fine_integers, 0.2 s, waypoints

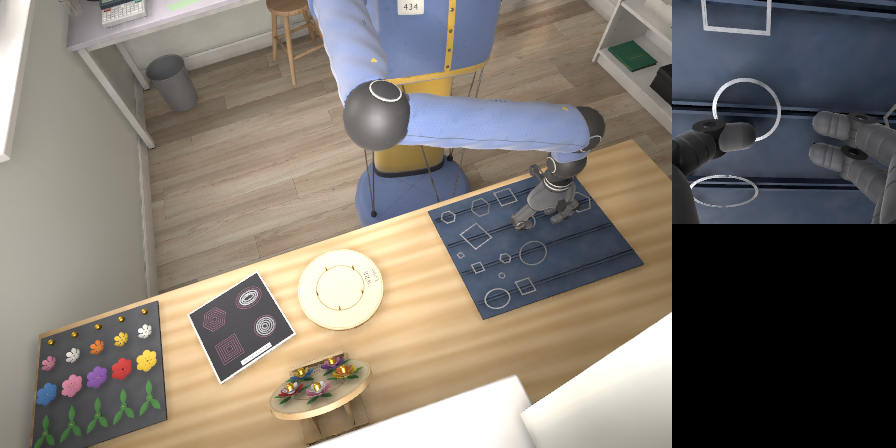R 604 229 799, -2 4 -100, -23 97 5, 47, tips 0 -36 158, 15 34 160, -15 34 160. Base. Camera 1193 -225 1848, -53 -7 -84, 7 99 -13
60412,22923,79922,3653,-31068,-704,4740,0,-3578,15836,1517,3395,16042,-1517,3429,15998,0,0,0

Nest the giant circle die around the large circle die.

60296,22885,80596,3657,-31078,-710,4715,0,-3549,15891,1517,3367,16032,-1517,3440,16012,1,1,3
